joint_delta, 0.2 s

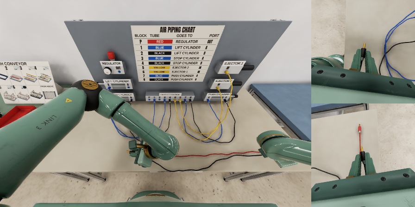R joints 65 89 -99 131 65 -111 -6, 295 -520 903, 13 -66 -74, -98 -18 -2, 12. L joints 90 -3 -121 109 131 -132 63, 300 100 887, 14 66 -74, 98 -20 0, 12. Torso joints 350. Base. Head 0 47. Camera 141 0 1386, 68 0 -73, 0 -100 0

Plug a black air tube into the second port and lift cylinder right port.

R522459532554567401513488 L546516514536504475451488 B500500500
